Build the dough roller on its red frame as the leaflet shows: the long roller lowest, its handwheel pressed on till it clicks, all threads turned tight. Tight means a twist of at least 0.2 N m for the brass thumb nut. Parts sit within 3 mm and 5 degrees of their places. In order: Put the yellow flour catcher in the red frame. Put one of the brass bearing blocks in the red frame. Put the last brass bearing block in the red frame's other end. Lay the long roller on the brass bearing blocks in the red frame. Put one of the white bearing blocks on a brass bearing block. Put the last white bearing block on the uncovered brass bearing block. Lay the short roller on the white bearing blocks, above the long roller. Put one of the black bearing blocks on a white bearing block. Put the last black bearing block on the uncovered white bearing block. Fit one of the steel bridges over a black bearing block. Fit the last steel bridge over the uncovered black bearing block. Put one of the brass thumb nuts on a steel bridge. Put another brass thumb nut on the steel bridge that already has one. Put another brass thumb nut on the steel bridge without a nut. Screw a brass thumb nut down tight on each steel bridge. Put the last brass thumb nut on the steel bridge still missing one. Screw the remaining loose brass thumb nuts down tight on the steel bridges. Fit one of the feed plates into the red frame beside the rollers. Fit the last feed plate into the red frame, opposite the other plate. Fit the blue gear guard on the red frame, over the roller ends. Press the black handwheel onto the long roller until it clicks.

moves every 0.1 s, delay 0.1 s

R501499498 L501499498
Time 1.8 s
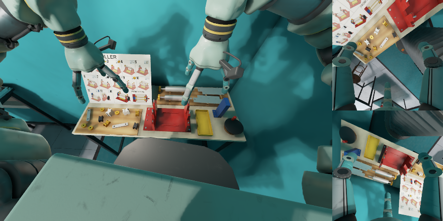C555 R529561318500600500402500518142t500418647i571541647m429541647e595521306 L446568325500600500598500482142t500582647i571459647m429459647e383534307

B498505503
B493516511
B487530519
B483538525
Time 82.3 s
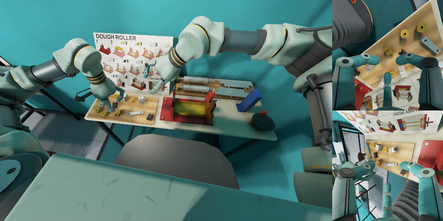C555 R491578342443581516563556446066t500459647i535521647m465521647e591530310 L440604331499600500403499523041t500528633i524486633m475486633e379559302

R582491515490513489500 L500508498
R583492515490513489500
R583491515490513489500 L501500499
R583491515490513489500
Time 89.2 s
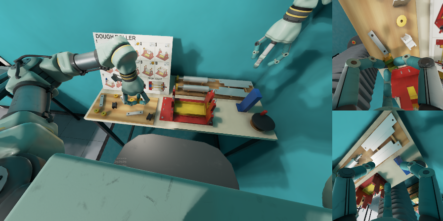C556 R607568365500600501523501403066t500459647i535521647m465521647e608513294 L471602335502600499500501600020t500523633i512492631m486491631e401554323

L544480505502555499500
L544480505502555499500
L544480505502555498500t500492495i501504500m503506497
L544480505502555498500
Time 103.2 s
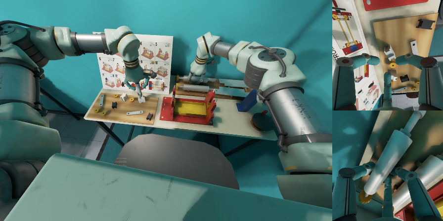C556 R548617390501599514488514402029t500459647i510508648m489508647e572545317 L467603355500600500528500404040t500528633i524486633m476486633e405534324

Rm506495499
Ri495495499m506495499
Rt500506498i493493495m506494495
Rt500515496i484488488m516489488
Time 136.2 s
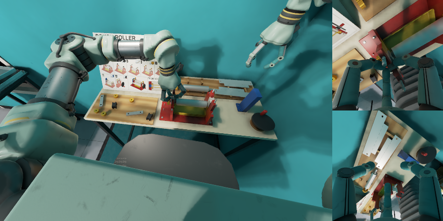C555 R602570366500600500488500401067t500459647i536521646m464520646e607513294 L509601341514599499598486487016t500522634i509491630m490491630e431544336

R429535504 Lt500507500i511494502m492496501
R426536504 Lt500504499i515493503m490496502
R425537505 L499496500t500500499i517493504
R425537505 L499487500i508498502m494499501
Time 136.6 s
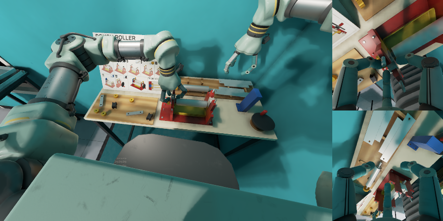C555 R582581368500600500488500401067t500459647i536521646m464520646e602517300 L509601341514599499598486487032t500529633i517487631m483487631e431545336

R427537505 L498475499t500504501i501501500
R431535504 L494463499t500502501i495504499m501502499
R438532503 L485459499500499500500t500500499i503499501m496499500
R450529502 L466468500500496501500t500495498i501499500m500500499
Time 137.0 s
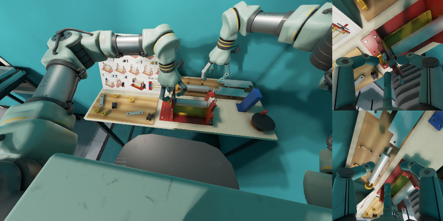C556 R559593369500600500488500401067t500459647i536521646m464520646e592523307 L509596341514599499598486487040t500531634i523486632m477487632e431541335

R463525501 L446483500500493503500t500499499m498499501
R479520500 L429498501499491504500t500499500i499500500
R489515500 L420507501499491504500
R497508499 L416512502499490505500
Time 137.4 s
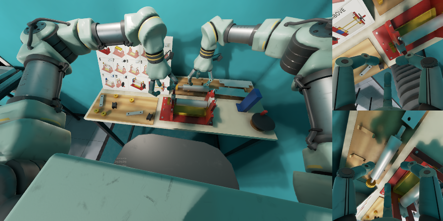C556 R546602370500600500488500401067t500459647i536521646m464520646e584529312 L495588341512599500599488492040t500528632i524485632m476486632e419536331

L415514502500490505500
L415514502500490505500
L416514502500490505500
L415514502500490505500
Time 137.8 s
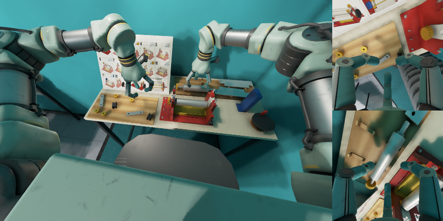C556 R545604371500600500488500401067t500459647i536521646m464520646e583530312 L469593342507600500600493503040t500528632i524486632m476486632e398537321

L416514501500490505500
L421516501500490505500
L430519501500491504500
L449524501500494503500
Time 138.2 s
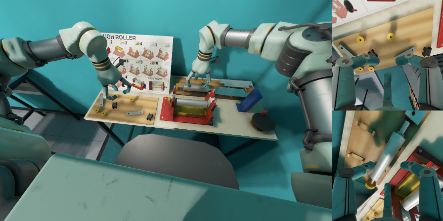C556 R545604371500600500488500401067t500459647i536521646m464520646e584530312 L443597343503600500599497514040t500528632i524486632m476486632e381540306

L469529500
L486526499
L496519499
L499510499
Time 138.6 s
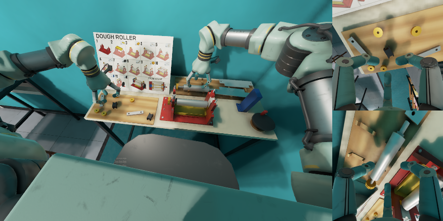C555 R545604371500600500488500401067t500459647i536521646m464520646e584530313 L429606344501600500598499519040t500528632i524486632m476486632e375544298

L501504499
hold
hold
hold
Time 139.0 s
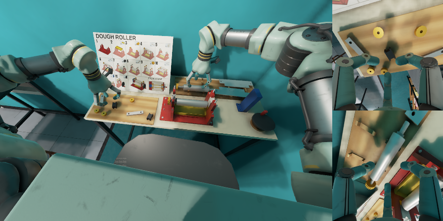C555 R545604371500600500488500401067t500459647i536521646m464520646e584530313 L429609344500600500598500519040t500528632i524486632m476486632e375545298

hold
hold
L502498499
R501499499
hold
L502498498
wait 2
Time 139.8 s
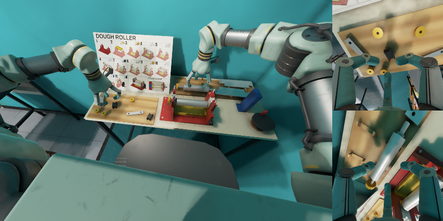C555 R545604371500600500488500401067t500459647i536521646m464520646e584530313 L429609344500600500598500519040t500528632i524486632m476486632e375545299

L501498499
R501500498
R501508498
R501518498
R501527498
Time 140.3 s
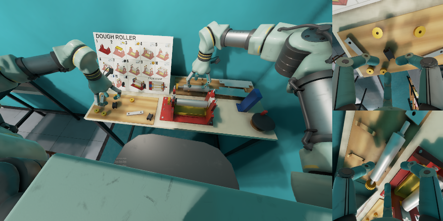C555 R545605371500600500488500401067t500459647i536521646m464520646e584531313 L430609344500600500598500519040t500528632i524486632m476486632e375545299

R501530498
R501526498
R501519498500500500500
R501511498
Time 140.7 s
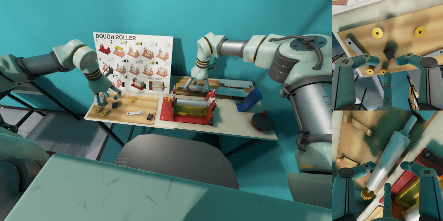C556 R545614371500600500488500401067t500459647i536521646m464520646e584536313 L430609344500600500598500519040t500528632i524486632m476486632e375545299

hold
hold
Rt500503500i497498500m503499500
Rt500505500i496498500m504498500
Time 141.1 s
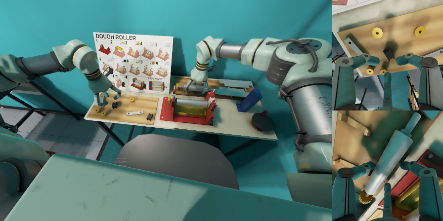C555 R545617371500600500488500401067t500459647i536521646m465520646e584538314 L430609344500600500598500519040t500528632i524486632m476486632e375545299

Rt500505500i496498500
Rt500500499i496498500m504497500
Rt500499500i496498500m504498500
Ri496498500m504498500
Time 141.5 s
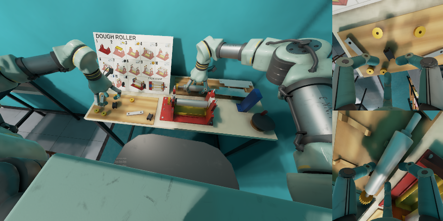C556 R545617371500600500488500401058t500461646i531518646m469518646e584538314 L429609344500600500598500519040t500528632i524486632m476486632e375545299

Ri496498500m504498500
Ri496498500m504498500
Ri496498500m504498500
Ri496498500m504498500
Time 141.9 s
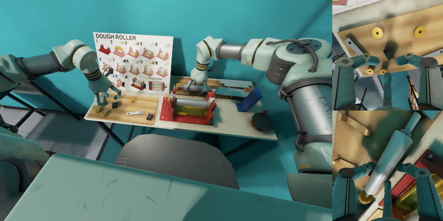C555 R545617371500600500488500401052t500460647i526516646m474516646e584538314 L429609344500600500598500519040t500528632i524486632m476486632e375545299

Ri496497500m504497500
Ri496497500m504497500
Ri496497500m504497500
Ri496498500m504498500
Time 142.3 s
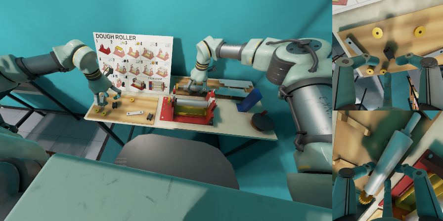C555 R545617371500600500488500401044t500460647i522513646m478512646e584538314 L429609344500600500598500519040t500528632i524486632m476486632e375545299

Ri496498500m504498500
Ri496498500m504498500
Ri496498500m504498500
Ri496497500m504497500
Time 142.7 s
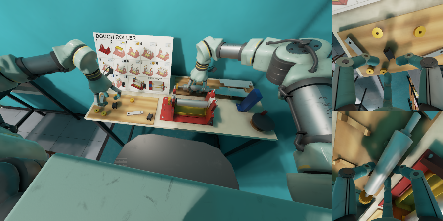C555 R545617371500600500488500401038t500460647i517510647m483510647e584538314 L429609344500600500598500519040t500528632i524486632m476486632e375545299

Ri496497500m504497500
Ri501500500m505497500
R501499499m505496500
Rm505496499
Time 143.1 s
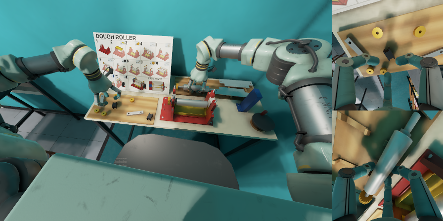C555 R545617371500600500488500401034t500460647i515510647m487509648e584538314 L430609344500600500598500519040t500528632i524486632m476486632e375545299

Rm506495499
Rm506495499
Rm506494499
Ri499499499m505495498
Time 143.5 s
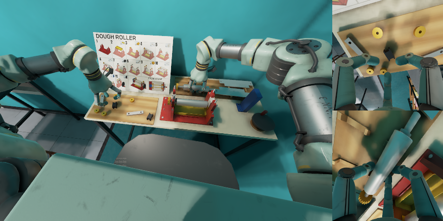C555 R545617371500600500488500401032t500459647i517510647m491508648e584538314 L430609344500600500598500519040t500528632i524486632m476486632e375545299

Rt500509498i490494495m511491492
Rt500518495i481489489m520486484
Rt500525492i476486484m526482478
Ri483487488m520482482
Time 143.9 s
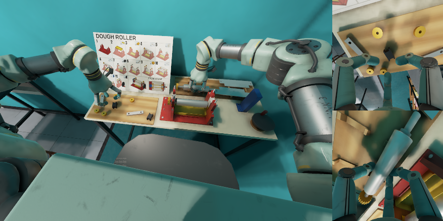C555 R545617370500600500488500401023t500461647i509507643m497507645e584538314 L430609344500600500598500519040t500528632i524486632m476486632e375545299

Rt500525492m519481483
Ri485487489
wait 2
R501487498t500524492i485486489m518480483
R500475496
R497460489
R493448479m516479483
R488438465
